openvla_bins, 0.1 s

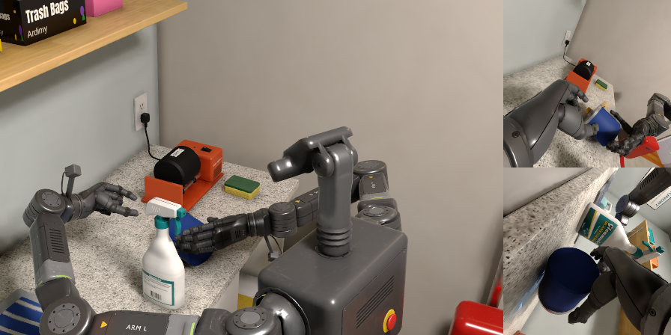R -142 163 1498, -87 -11 47, -47 41 -78, 96, tips 15 -22 117, 21 117 117, 4 117 119, -12 118 116, -28 114 95. L -284 88 1432, 87 31 38, 21 48 -85, 33, tips 15 -14 124, 15 -79 125, 7 -44 74, -10 -40 66, -21 -39 60. Base. Camera 1831, 5 -88 -48

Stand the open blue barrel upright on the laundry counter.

128 124 127 125 131 126 255 127 123 125 128 132 125 128 133 124 128 132 124 128 132 124 128 128 128 128 128 128 87 128 128 128 128 128 128 128 128 128 128 128 128 128 128 128 128 128 128
